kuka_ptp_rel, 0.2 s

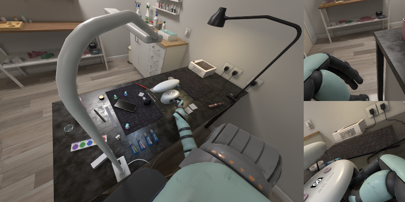R joints -3 7 35 103 -17 -33 126, 402 -582 27, 92 -19 -34, -21 -98 0, 0, tips 13 32 105, 13 48 106, 5 37 59. L joints 5 23 26 127 86 -103 57, 418 311 117, 10 -56 -82, -99 -17 0, 17, tips 13 -24 104, 20 -54 105, 6 -54 106. Torso joints 208. Base. Head -40 41. Camera 142 -55 578, 46 -49 -74, -64 -76 11

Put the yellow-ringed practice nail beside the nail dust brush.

R: PTP_REL {A1 -2.80, A2 -0.30, A3 -0.70, A4 1.92, A5 -0.06, A6 0.27, A7 1.28}
R: GRIP(0.5)
L: PTP_REL {A1 -0.06, A2 -0.12, A3 -0.02, A4 -0.05, A5 -0.10, A6 0.06, A7 -0.16}
L: GRIP(17.4)
